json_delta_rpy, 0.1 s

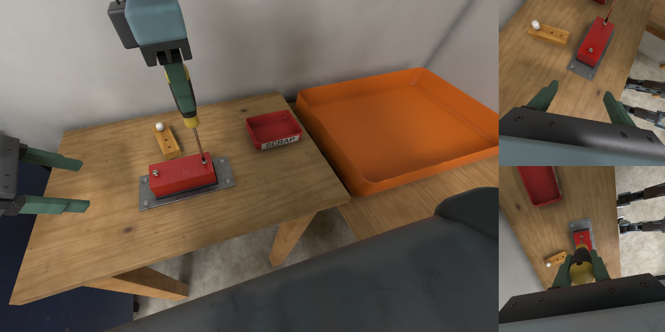R 476 -7 219, -2 -3 -100, -100 -1 2, 31. L 452 207 107, 14 -55 -82, -97 -26 1, 85. Base. Camera 198 -22 400, 56 -17 -81, -30 -96 0

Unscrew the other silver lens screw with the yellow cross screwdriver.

{"right": {"position": {"x": -0.1, "y": 0.1, "z": -2.3}, "rotation": {"roll": 0.0, "pitch": 0.0, "yaw": 2.0}, "grip": 0.00}}
